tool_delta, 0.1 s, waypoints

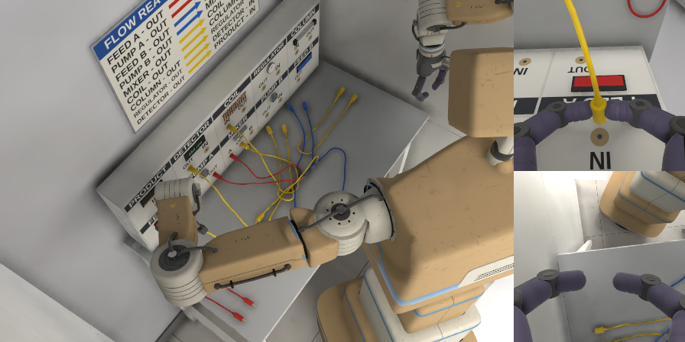R 365 1159 884, 14 98 -15, -73 0 -68, 22, tips 0 -20 130, 0 19 130. L -325 1226 584, -36 89 27, -60 0 -80, 7, tips 0 12 129, 0 -12 130. Base. Camera 1390, -7 86 50, 100 9 0

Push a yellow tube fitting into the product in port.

R501501499500500500501t500500500i500500500 L496500503501499501493t500482487i500528478 B500500500
